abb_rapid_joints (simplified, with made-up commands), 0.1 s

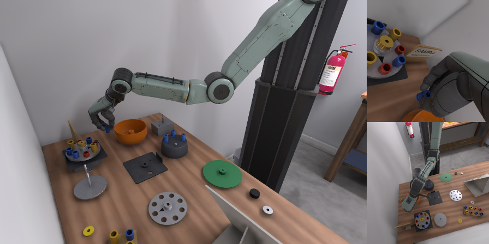R joints 50 30 70 -25 -69 16, 464 -572 965, -24 -10 -97, 37 -93 0, 11, tips 20 41 149, 30 72 150, 8 72 150, -13 49 71. Torso joints 783. Base. Camera 885 104 1401, -73 -49 -48, -57 82 3
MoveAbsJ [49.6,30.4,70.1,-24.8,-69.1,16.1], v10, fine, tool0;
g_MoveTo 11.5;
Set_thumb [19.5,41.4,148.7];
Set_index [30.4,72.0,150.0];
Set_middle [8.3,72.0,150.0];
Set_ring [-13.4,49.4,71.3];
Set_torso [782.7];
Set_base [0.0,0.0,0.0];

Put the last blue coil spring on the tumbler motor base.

MoveAbsJ [51.1,27.7,79.3,-18.0,-71.4,3.5], v400, fine, tool0;
g_MoveTo 0.0;
Set_thumb [19.6,51.5,145.6];
Set_index [30.0,67.7,148.4];
Set_middle [8.2,67.1,147.7];
Set_ring [-13.4,50.3,68.3];
Set_base [-0.2,0.0,0.0];
